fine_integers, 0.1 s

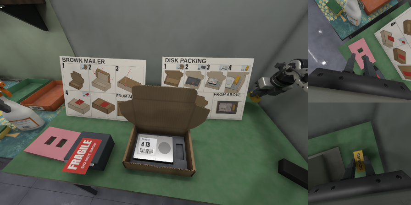R 571 -557 92, 41 -8 -91, -18 -98 1, 25. L 351 435 232, 27 20 -94, 58 -82 -1, 26. Base. Camera 123 -2 462, 74 -2 -68, -3 -100 0
57109,-55725,9210,30138,-2676,6529,2476,35137,43489,23249,-28497,-9077,-4963,2619,0,0,0

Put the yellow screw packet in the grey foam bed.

55265,-55817,14218,30189,-2674,6505,1400,35145,43486,23249,-28497,-9075,-4965,2619,-6,10,0
